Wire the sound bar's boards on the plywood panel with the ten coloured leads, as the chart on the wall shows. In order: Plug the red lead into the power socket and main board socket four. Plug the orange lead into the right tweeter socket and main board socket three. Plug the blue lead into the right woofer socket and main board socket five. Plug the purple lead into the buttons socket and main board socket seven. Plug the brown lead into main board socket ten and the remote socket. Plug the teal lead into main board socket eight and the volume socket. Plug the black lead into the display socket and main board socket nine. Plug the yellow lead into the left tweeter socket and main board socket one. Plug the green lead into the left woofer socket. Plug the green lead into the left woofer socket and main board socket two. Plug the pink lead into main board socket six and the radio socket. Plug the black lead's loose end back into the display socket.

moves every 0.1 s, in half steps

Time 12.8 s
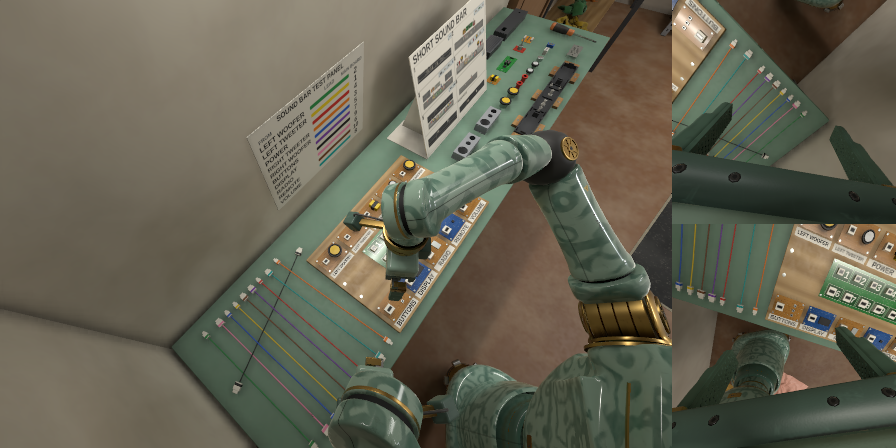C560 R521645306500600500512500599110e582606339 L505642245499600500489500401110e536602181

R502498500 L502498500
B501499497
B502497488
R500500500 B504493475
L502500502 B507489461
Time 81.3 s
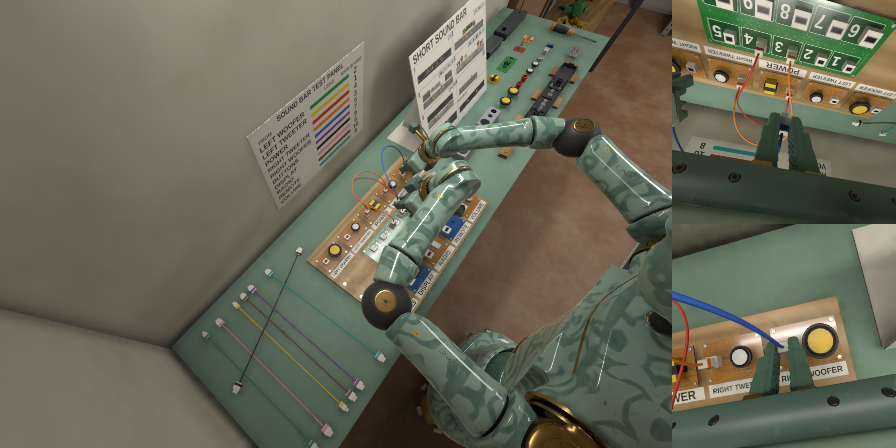C560 R544705417462587531563500578011e634642384 L532677365458584534437500422011e515644287

R502514498
R502516498
R500518498
R498522502
R498526502
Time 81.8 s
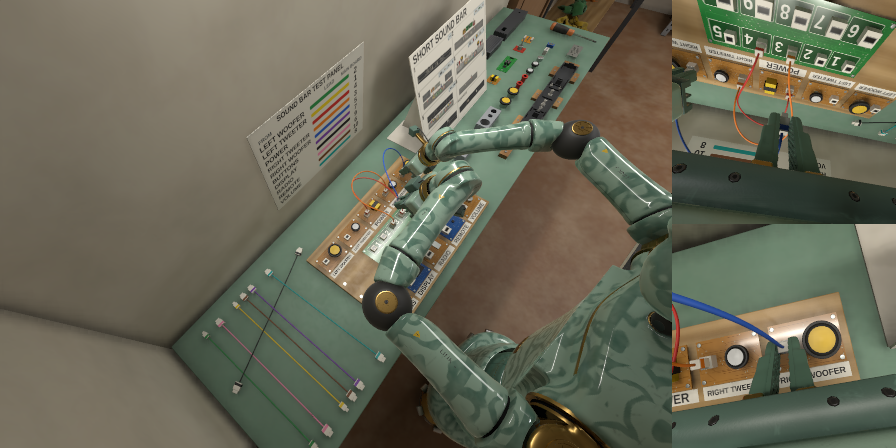C560 R544708416462587532563500578011e634644384 L532677364458584534437500422011e515644287

hold
R500514502
R500506500
R500502500
R500500500
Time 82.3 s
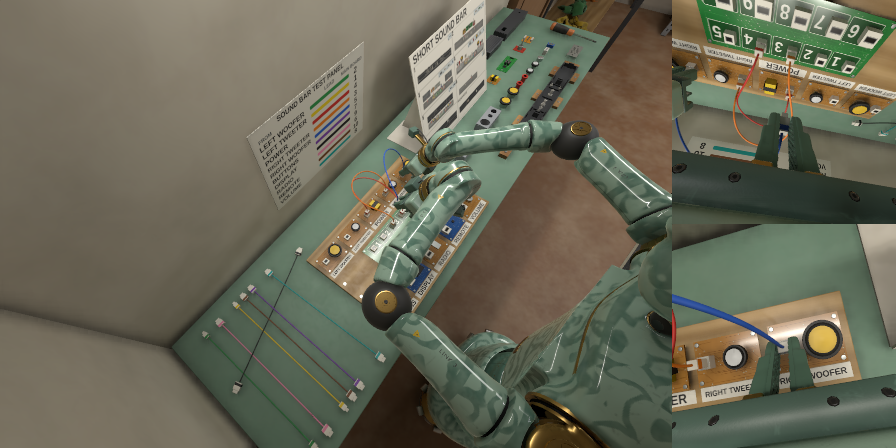C560 R544708416462587531563500578011e634645384 L532677364458584534437500422011e515644287

hold
hold
R500500500500500500515
hold
hold
hold
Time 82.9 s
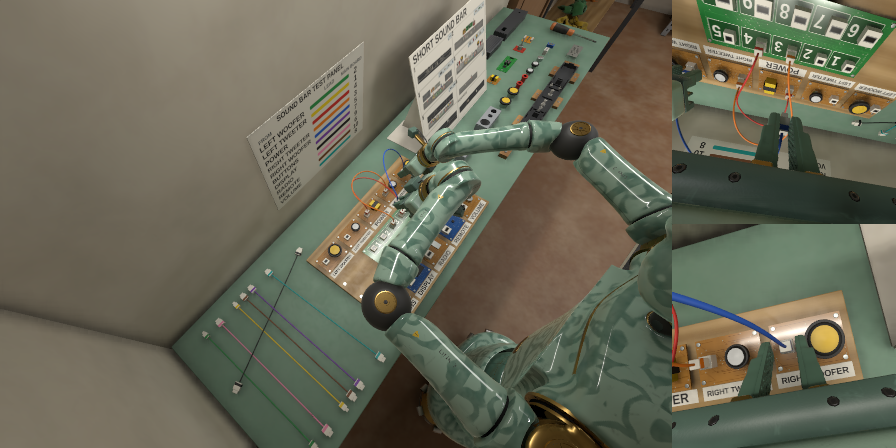C560 R544708416462587531563500578026e634645384 L532677364458584534437500422011e515644287

R504494501
R509486498
R516464491
R522440484
R524418482e529448506
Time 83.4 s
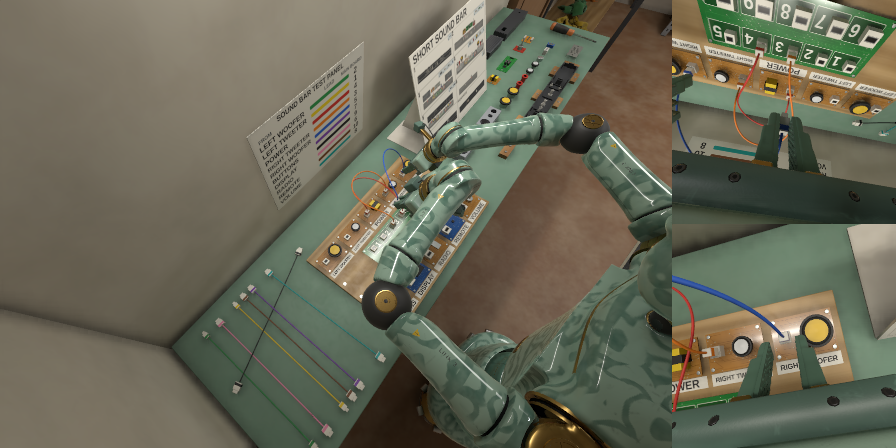C560 R548700414462587531563500578026e638641385 L532677365458584534437500422011e515644287

R525406487 Le500492500
R534402494502500500500 L502500500
R551410502503500505500 L506502503
R571418512505500507500 L517518518
R586424521506500509500 L531536539
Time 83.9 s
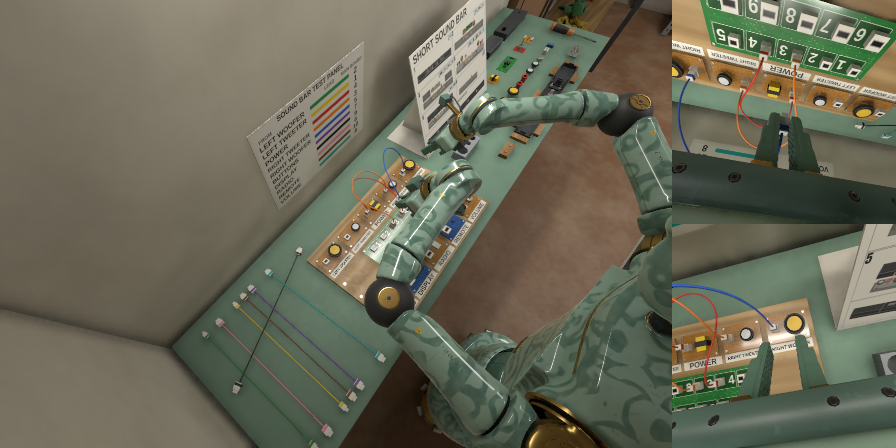C560 R560676414458584534563500578026e652628386 L534680367458584534437500422011e517644288

R589430524508500510500 L545552554
R590434522508500510500 L553562563502500500500
R572446516507500507500 L551564561
R551464512505500505500 L543564549
R527480507 L530560536
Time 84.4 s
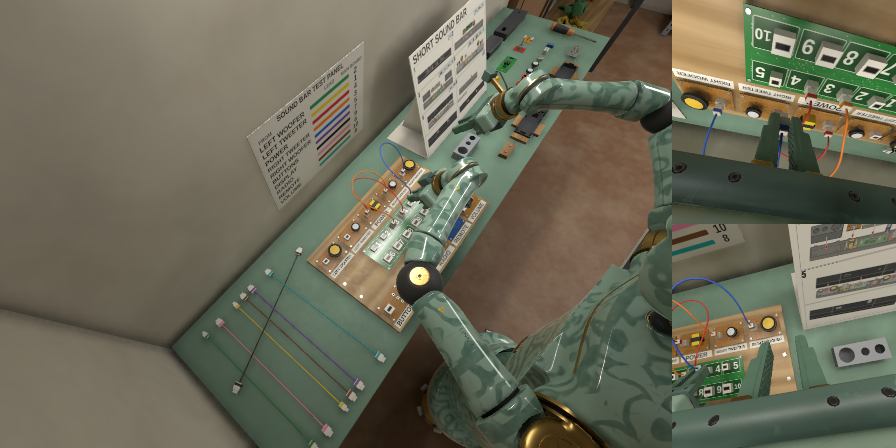C560 R578663419452579539563500578026e674627385 L545696382458584533438500422011e533653299

R510490502 L520550522
R502496498 L512534513
L505520505
L502510502
L502504500
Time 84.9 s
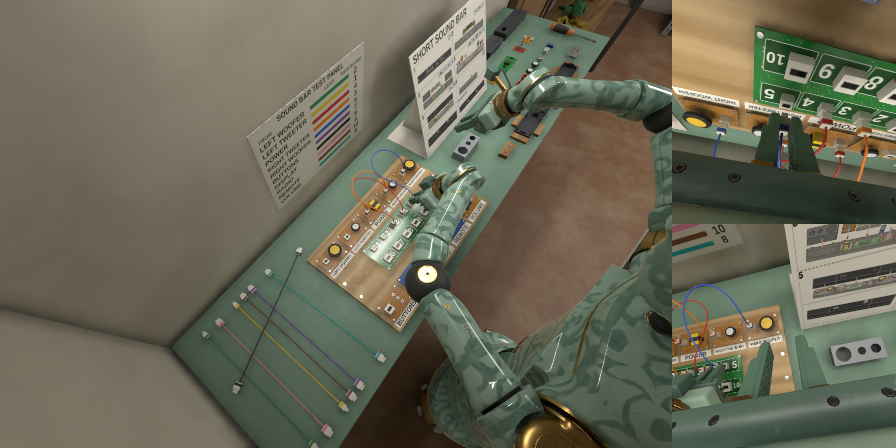C560 R579663419452579539563500578026e676627384 L547703385458584534438501422011e539657301

hold
hold
hold
hold
hold
hold
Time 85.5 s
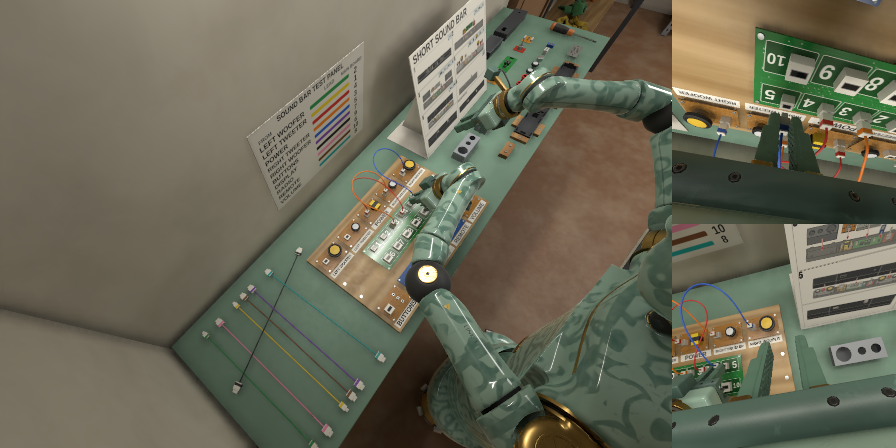C560 R579663419452579539563500578026e675627384 L548703385458584534438501422011e539657301

L500502498
L500506498
L501512496502498502500
L500516498
L500516498
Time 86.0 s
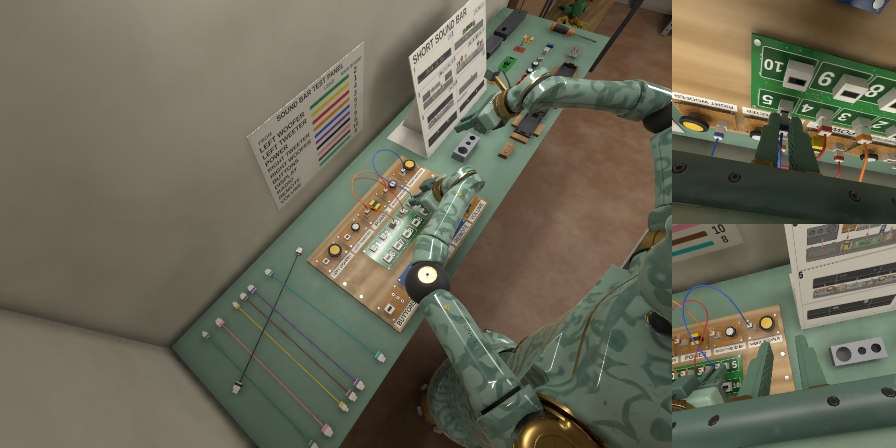C560 R579663419452579539563500578026e675627384 L548706384457584534438500421011e539659301

L500516500
L498522500
L498524502
hold
L498512500
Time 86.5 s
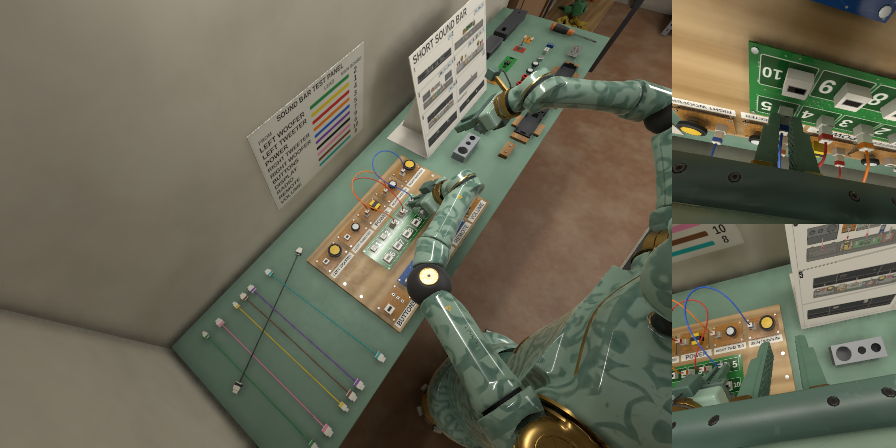C560 R579662419452579539563500578026e675627384 L548708385456583535438501421011e539660301

L498506500
L500500498
hold
hold
hold
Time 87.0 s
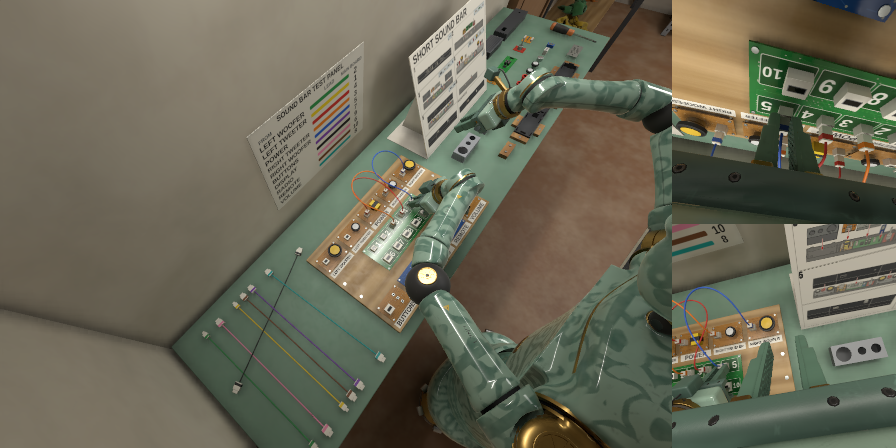C560 R579663419452579539563500578026e675627385 L548708385457583535438501421011e539660301

hold
L500500498500500500515
hold
hold
hold
L502496498
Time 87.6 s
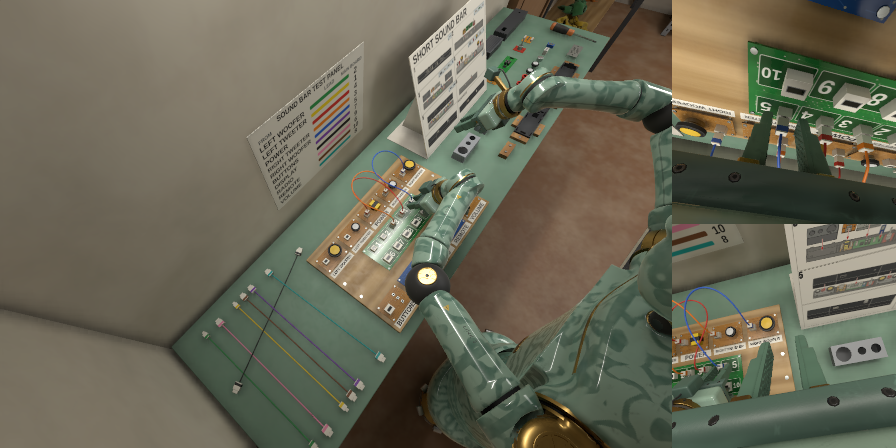C560 R579663419452579539563500578026e675627384 L548708384457583534438501421026e539660301

L505488495
L510476492
L517458485
L522440482
L518422481498504500500e487454502
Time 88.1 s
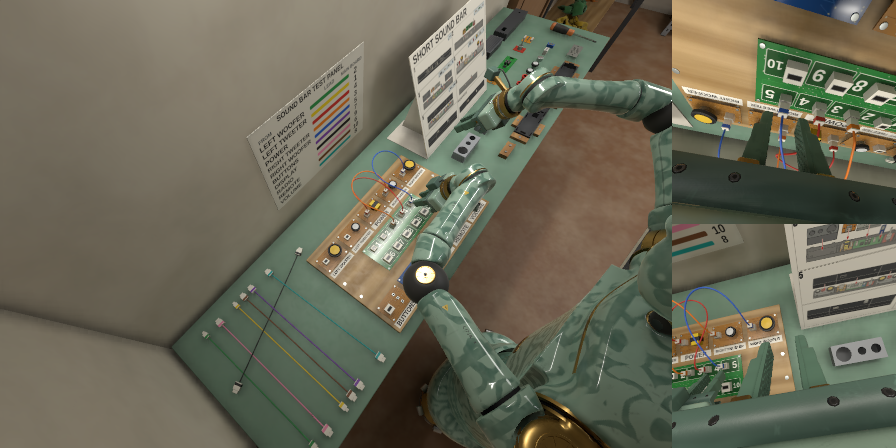C560 R579663419452579539563500578026e675627384 L552698381457583535438501422026e537656301

L508410481496510501508
L480420476490526508500
L453438468483548515500
L423456458473570521500
L404468451467586524500
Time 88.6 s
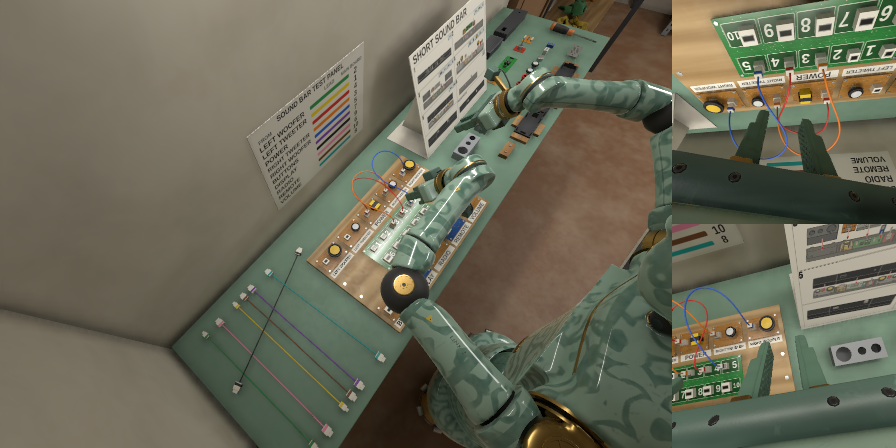C560 R579663419452579539563500578026e675627384 L541681373462584539413482454034e525647294

L394474447464594526500
L394476449466594528500
L396476449468592528500
L398478449466592528500
L400480450466592528500
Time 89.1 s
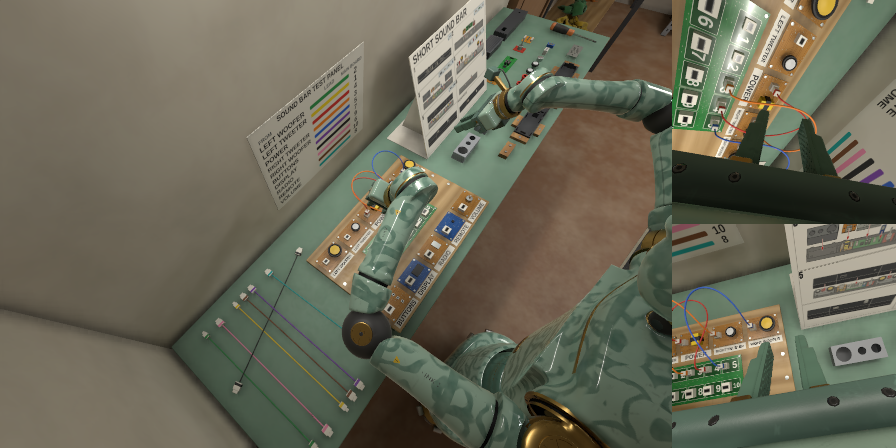C560 R579663419452579539563500578026e676627384 L514675360474588539419458541034e506649275

L398482449468590530500e467510449
L399494445471580533500e473518452
L399510445476568538500
L397526443481560543500
L395536441484556548500
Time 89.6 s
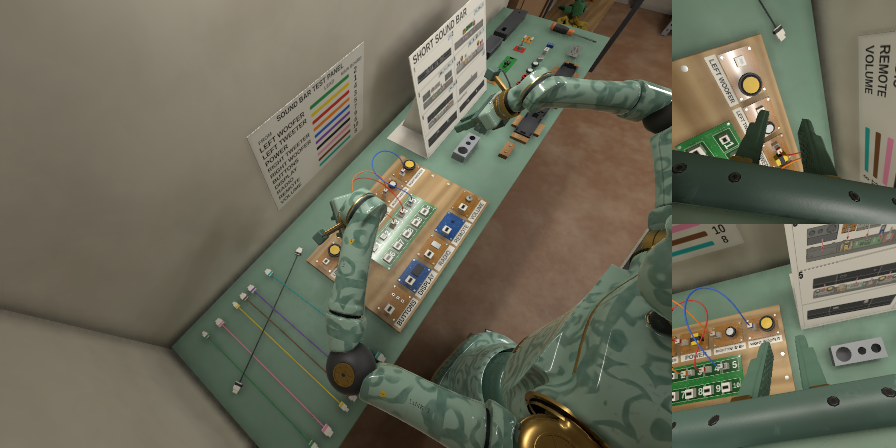C560 R579663419452579539563500578026e676627384 L487677345468588536477456587034e498655261

L396540439486552548500
L398538439488550549500
L397538441488550549500
L397540441488552549500
L399540442488550549500
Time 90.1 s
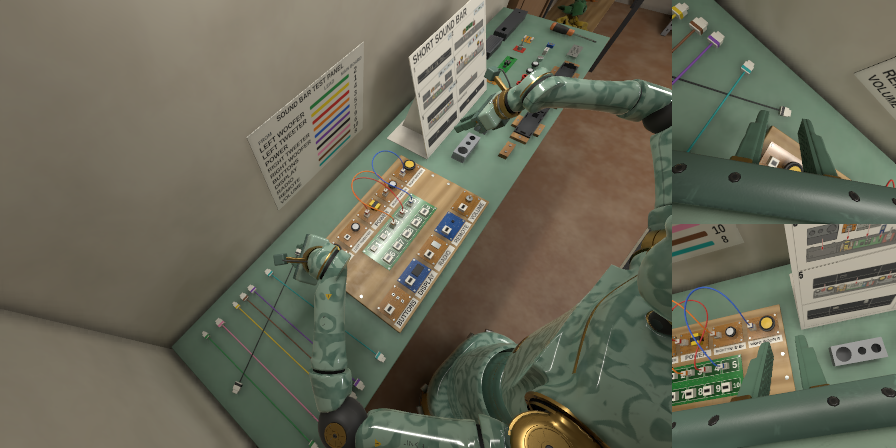C560 R579663419452579539563500578026e676627384 L460687330451575545535469588034e494665238

L405540445489542545500
L420542452491530537500
L432544460494520531500
L441544468497512526500
L443544468499508524500
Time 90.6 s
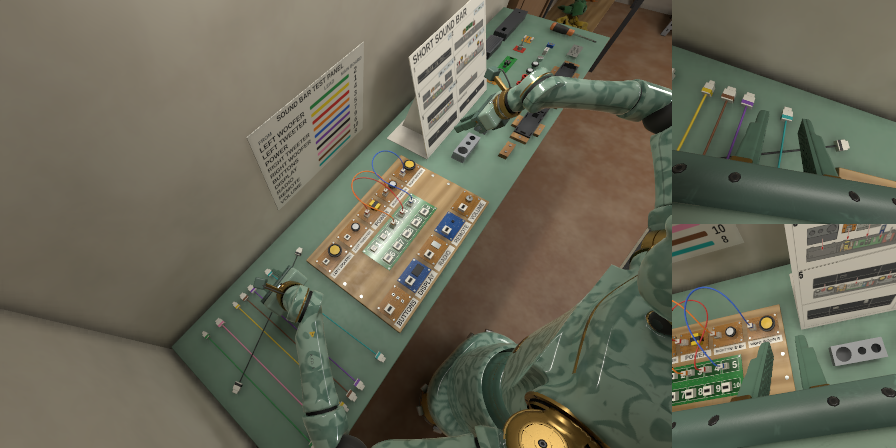C560 R579663419452579539563500578026e676627384 L440699319441562552560490580034e495669222

L447544469500506522500
L452540472498504520500
L463530479499504516500
L476518485500502512500
L487510491
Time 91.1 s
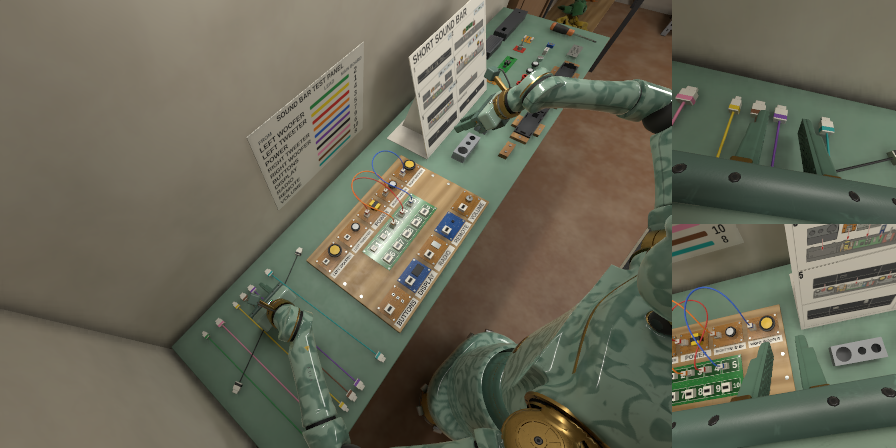C560 R579663419452579539563500578026e675627384 L430707313434553553563500578034e497672218

L496502497500500502500
hold
hold
L497506504500500500487
L493514507
L490522508500498500500
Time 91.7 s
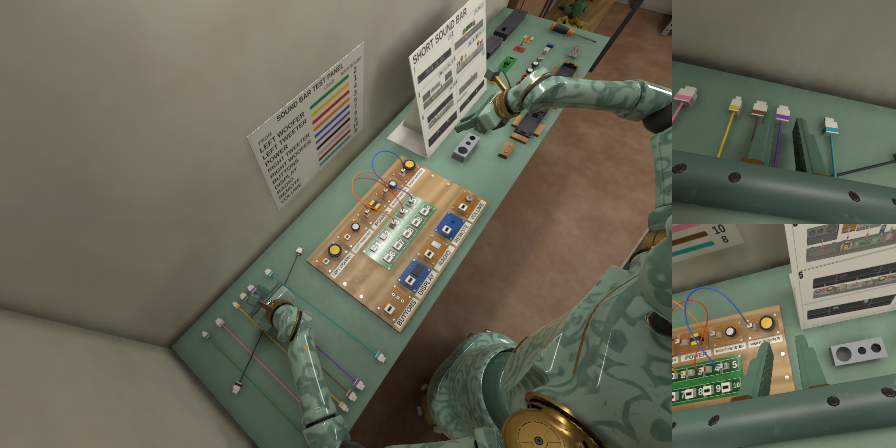C560 R579663419452579539563500578026e675627384 L429709314434553553563500577021e497673220

L490526510
L489522512
L487512512
L486504509
L488502510
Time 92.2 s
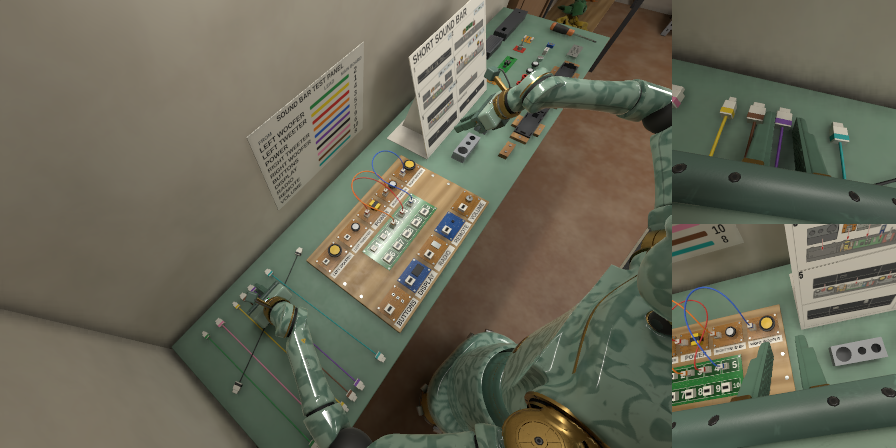C560 R579663419452579539563500578026e675627384 L425714317434553553563500578021e497675225

L493500507
hold
L500498500
L500498500502500500479
hold
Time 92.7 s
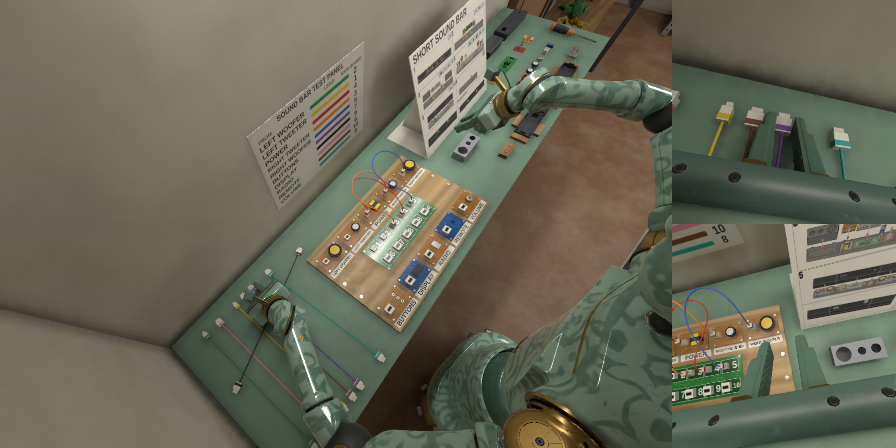C560 R579663419452579539563500578026e675627384 L424714318434553553563500578017e497675227

L500498500500500500500
hold
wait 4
R497488495 L502490498
R493478486500498500518 L503478496
R480472468 L507454493
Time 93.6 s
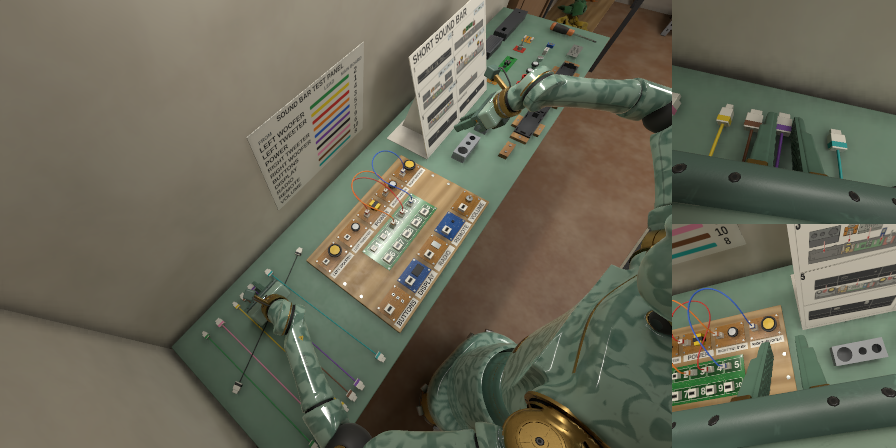C560 R578661418452579539563500578031e675626384 L425712318434553553563500578017e497675226

R467472449498500498500e468466496 L513430488e494486489
R453478430496500497500 L518404481e489460465
R445482418497500495500 L525388478e485444460
R442488413497500495500 L527376477
R442486413496500497500 L527368479
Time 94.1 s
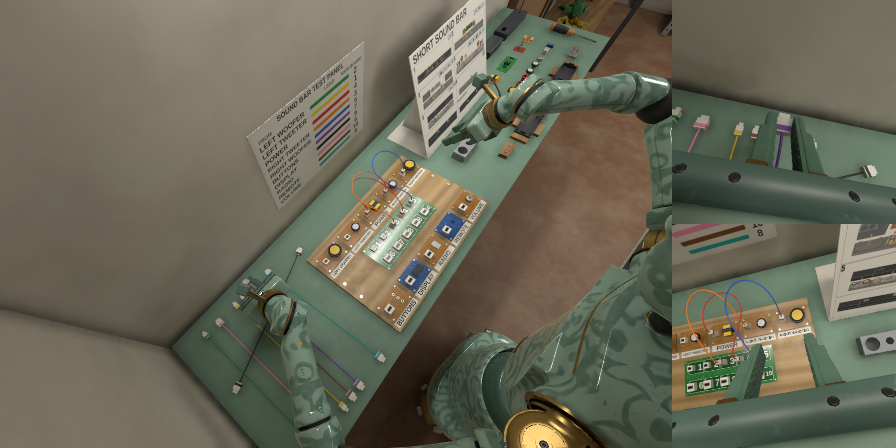C560 R566655400455581537563500578044e662617383 L430687314434553553562500578017e494664218

R445488416496500497500 L522368480
R445486418496500497500 L520368483
R443488415497500495500 L519366485
R442486413 L522364484
R444488414496498497500e428460459 L522364482
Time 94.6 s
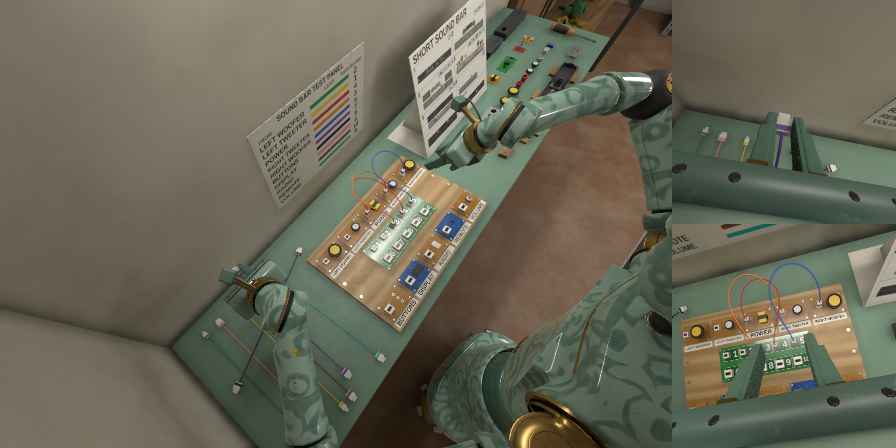C560 R551652378457583535563500578044e644608377 L435653309434553553563500578017e492652217

R445488416496498497500e429464456 L524370480
R445488416496500497500e428472453 L524386480
R443486415496500497500e426480451 L524406480
R443486417496500497500 L522436482
R448488423496500497500 L520460483
